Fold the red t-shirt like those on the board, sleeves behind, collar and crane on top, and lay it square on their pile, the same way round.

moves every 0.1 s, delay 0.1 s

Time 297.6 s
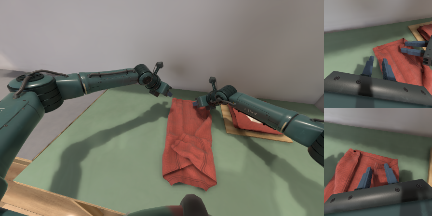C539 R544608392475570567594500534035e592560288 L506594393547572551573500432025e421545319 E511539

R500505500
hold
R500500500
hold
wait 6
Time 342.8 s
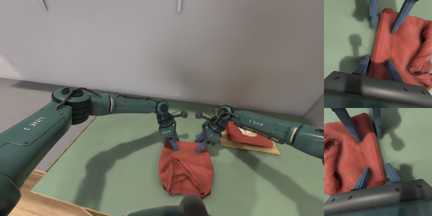C539 R538635342457590492515516598048e597562285 L517635346539590480485484402048e436556321 E511539

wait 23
R500503499500500499488 L500503499500500501488
R499503497 L500503497
R499503496 L499503496
R500502497 L499502496
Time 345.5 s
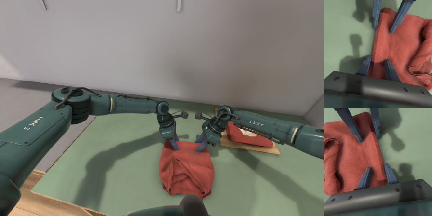C539 R538635341458590492515516598036e598562284 L517636345538590480485484402036e436556321 E511539

R500502498
L500502498
hold
hold
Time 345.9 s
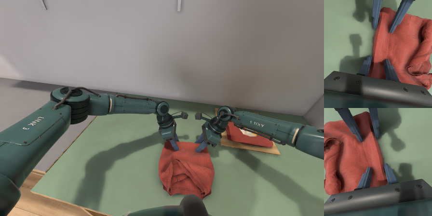C539 R538635341458590492515516598036e598562284 L517636344538590480485484402036e436556321 E511539

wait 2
R500502498500500500490 L499502498500500500490
R500502497500500500490 L499502497500500500490
R500502496500500500490 L499502496500500500490
R500503497500500500497 L499502497500500500497
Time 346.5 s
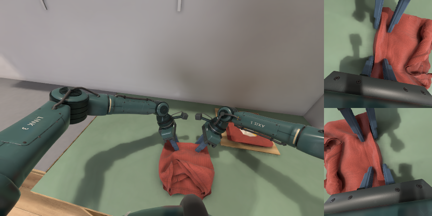C539 R538635340458590492515516598026e599562284 L517635343538590480485484402025e435556321 E511539

R500503498
hold
R500503499
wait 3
R500503498500500500490 L499503498500500500490
R500503496 L499503497
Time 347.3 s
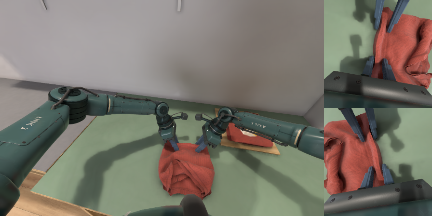C539 R538635339457590492515516598024e600561283 L517635343538590480485484402024e435556321 E511539

R500503496 L499503496
R500504497499500499497 L499503497
hold
L499503498
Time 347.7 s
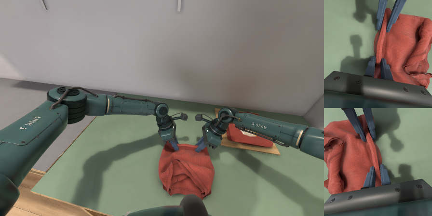C539 R537634338457590492515516597015e600561283 L516635342539590480485485402016e434556320 E511539

R501504499500500500500
hold
hold
hold
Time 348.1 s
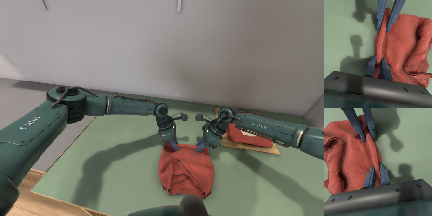C539 R537634338457590492515516598015e600561283 L516635342539590480485485402016e434556321 E511539

R501504498499500499493 L499503499499500501492
R500504498499500499493 L499503499499500501492
R500504498500500500494 L499503498500501500494
R500504499500500500495 L499504498500501500495
R501504499500500499495 L499504499500500501500
